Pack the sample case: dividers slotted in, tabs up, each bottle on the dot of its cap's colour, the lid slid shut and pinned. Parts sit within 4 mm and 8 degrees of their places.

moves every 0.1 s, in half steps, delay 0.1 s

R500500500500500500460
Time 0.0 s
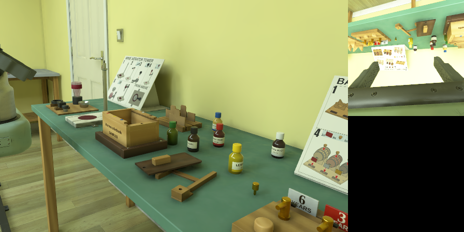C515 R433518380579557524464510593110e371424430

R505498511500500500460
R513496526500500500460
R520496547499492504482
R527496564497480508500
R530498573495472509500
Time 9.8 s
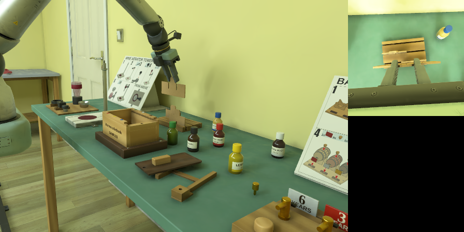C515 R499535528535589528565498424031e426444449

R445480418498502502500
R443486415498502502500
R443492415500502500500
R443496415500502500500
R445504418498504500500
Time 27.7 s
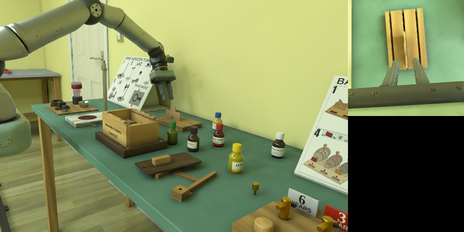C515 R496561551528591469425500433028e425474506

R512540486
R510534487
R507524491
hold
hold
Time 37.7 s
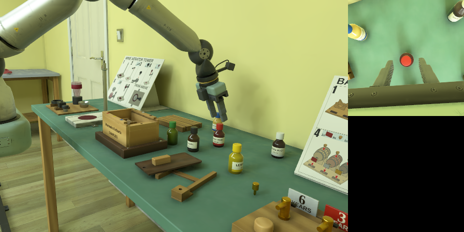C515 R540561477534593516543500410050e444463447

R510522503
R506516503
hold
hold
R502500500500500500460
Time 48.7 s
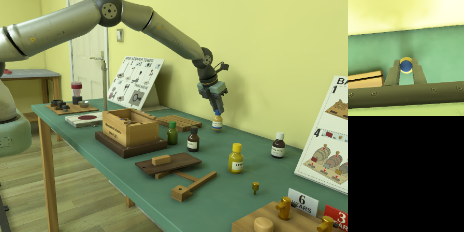C515 R547563518537589527560500420022e449477468

R432440454
R422450449
R419458444
R417460442
R417464444
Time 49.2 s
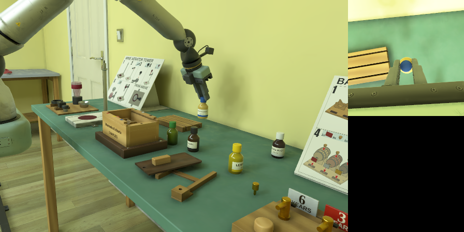C515 R528548506537589527560499420022e434452457

R415468444
R413472441
R414474439
R413474441
R413478441
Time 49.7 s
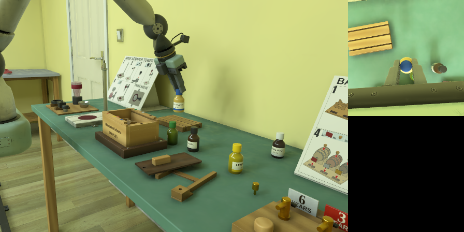C515 R504540489537589527560499420022e414436446

R414482439
R414484439
R413488441
R417494444
R430502452
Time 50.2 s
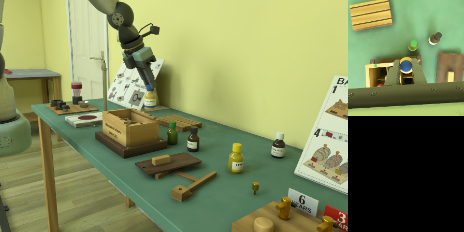C515 R480535473537589527560499420022e390426440

R446510464
R467516477
R484516488
R495510495
hold
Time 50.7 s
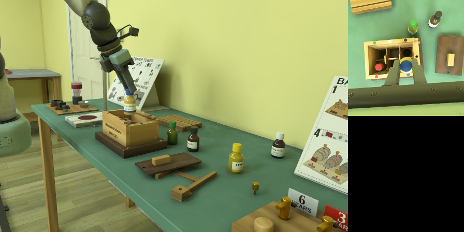C515 R467538464537589527560499420022e380424443

R500500500
hold
R500502500
R500510500502500500500
R498520500
R498536500
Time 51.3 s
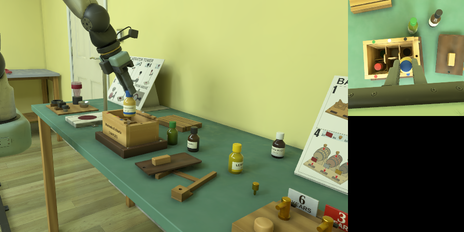C515 R467539464537589527560500420022e381424442

R500548500
R502560500e560518450
R500566500e567526437
R500562500e565532438
R500556502e560534444
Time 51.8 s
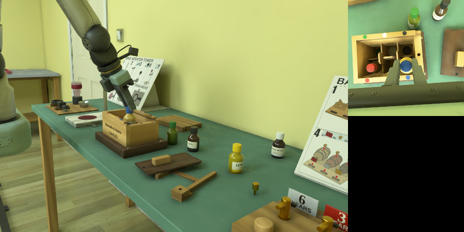C515 R467553464536589528560500420022e395428431

R500544500e547530456
R500532500e533524468
R498520500500500500500e519516478
R498514500
hold
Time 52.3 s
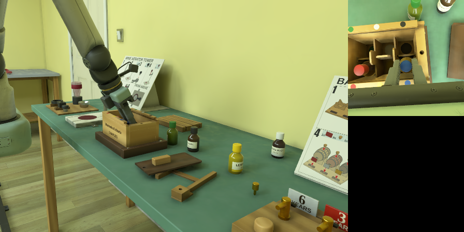C515 R467564464537589528560500420022e407435420

hold
R500500500500500500510
R500500500500500500505
hold
hold
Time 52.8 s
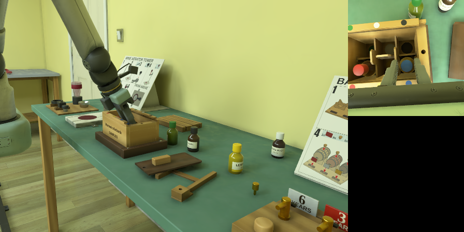C515 R467565464537589528560500420027e407436419

hold
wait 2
R500484500
R500466500
R500450500
R509444495
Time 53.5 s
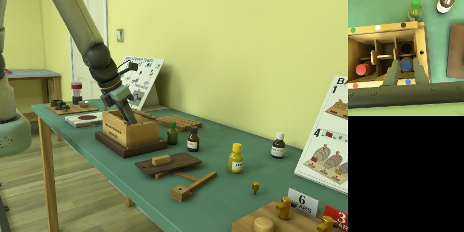C515 R467561464537589528560500420027e404433423

R531450482500504500500
R557460468500510500523
R579474458500514500500
R587484454500516502500
R590492450500518502500
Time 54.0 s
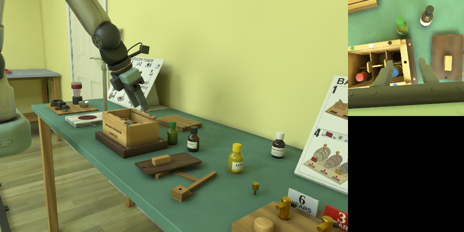C515 R479549458539589526555500416050e398429433

R592496450498518500500
R592500448498520500500
R592504450498520500500
R592506452500520500500
R592510452500520500500
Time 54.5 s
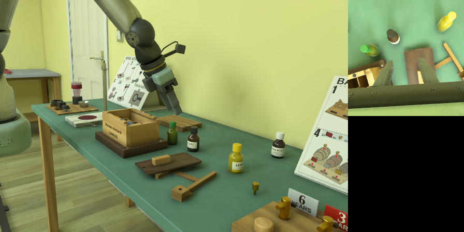C515 R504548444541589518539500408050e413435434

R592514452498520500500
R591516454498518500500
R589522458500516500500
R582526461500516500500
R567528471500512498500
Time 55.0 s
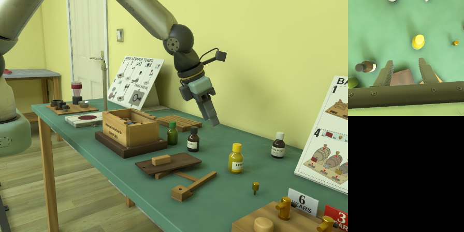C515 R529552431543590510522501403050e431448435

R551528481500508498500
R532524488
R519518497
R508508499
R502504500
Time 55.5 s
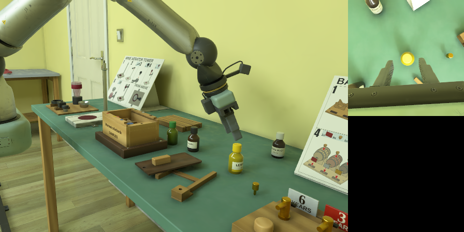C515 R542559426543590508516501401050e440459435

R500500500
hold
R500500500
R504508501
R508518501
R512524500
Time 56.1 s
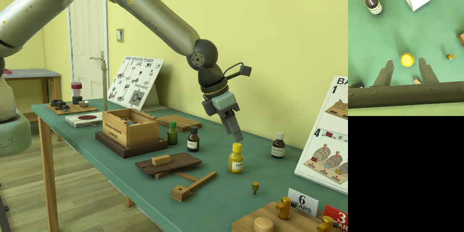C515 R543560426544590507516501401050e441460435

R514526500498502500500
R510522501
R508516503500500500500
R504506499
hold
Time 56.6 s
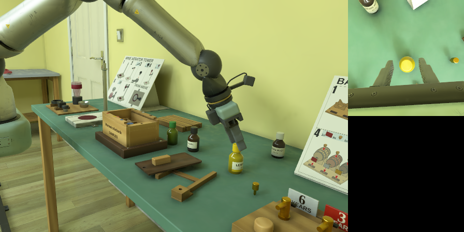C515 R546566426544590507515500401050e445465435

hold
R500500500500500500460
R500500500500500500460
R500500500500500500469
hold
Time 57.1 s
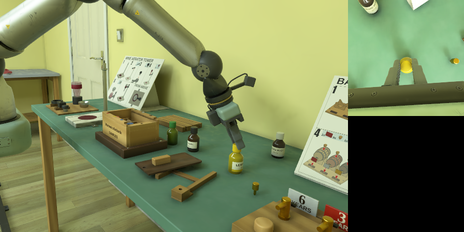C515 R546566426544590507515500401022e445465435

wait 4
R496484501
R489464505
R469446518500496500500
R445440531500490500500
R428442540500488500500
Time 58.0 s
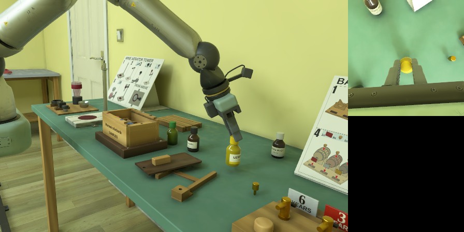C515 R542560428544590507516500401022e441459436

R419450545500486500500
R414456549500484502500
R412460550500484502500
R410464550500484500500
R410468552502482500500
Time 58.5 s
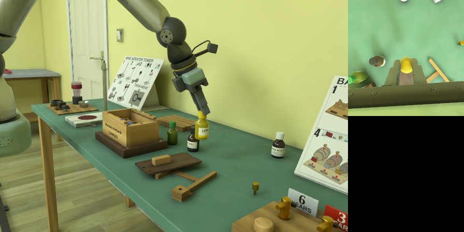C515 R520546440543590513529499404022e422441438

R410470552502482502500
R408474552500482502500
R408476554500482500500
R408478552500482500500
R406480551500484502500
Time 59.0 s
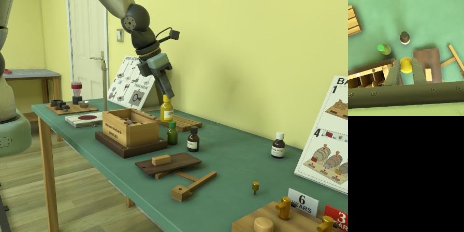C515 R495538455540589520545500411022e401429440

R406482553500484502500
R408488554502484500500
R412496548502488500500
R426504540500490502500
R443510534500492502500
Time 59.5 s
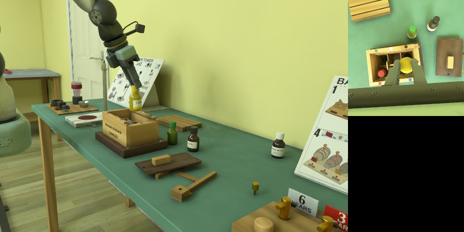C515 R469534469537589525557500418022e379423446

R465514521
R482516510
R494512503
hold
hold
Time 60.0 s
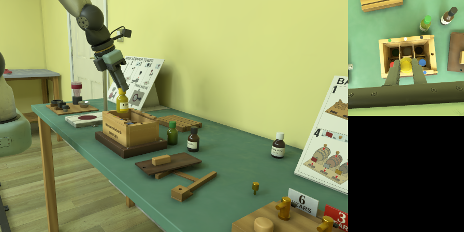C515 R460538474535590527560500420022e375423447

R500508498
R500518498500498498500
R500534500
R500548500
R502560500
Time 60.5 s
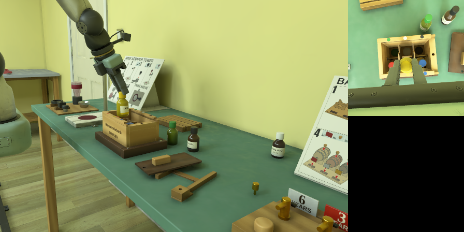C515 R460542474536589527560500420022e379423446

R500562498
R498548498
R500530500
R500520500
R498520500e526510473
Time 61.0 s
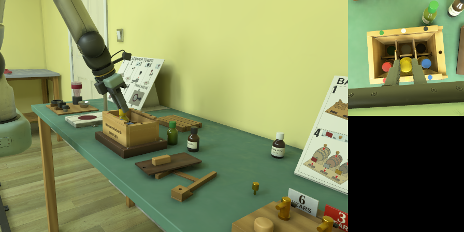C515 R460556474536590527560500420022e394427440

R496522499502500500500e524508503
R500524502e522506531
R502526502e522506542
R502522500e520506533
R502514498e511504520
